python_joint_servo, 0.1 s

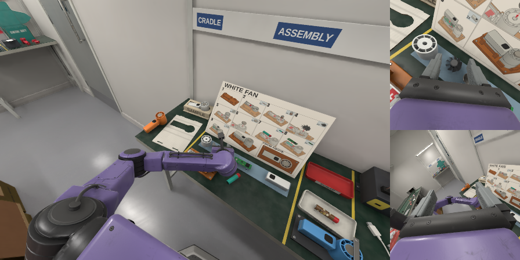R joints 145 107 93 141 131 58 -4, 291 -190 1429, 47 88 -7, 81 -47 -36, 94. L joints 51 29 105 102 -33 106 54, 596 117 952, 79 26 -56, 32 -95 1, 61. Torso joints 826. Base. Camera 123 35 1544, 63 30 -72, 44 -90 0
right.servo_j([2.537, 1.876, 1.626, 2.459, 2.278, 1.016, -0.076])
right.gripper.move(0.094)
left.servo_j([0.889, 0.511, 1.833, 1.776, -0.579, 1.844, 0.942])
left.gripper.move(0.061)
torso.move(0.826)
base.move(0.000, 0.000, 0.000)

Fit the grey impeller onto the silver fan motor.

left.servo_j([0.869, 0.499, 1.837, 1.721, -0.569, 1.778, 0.975])
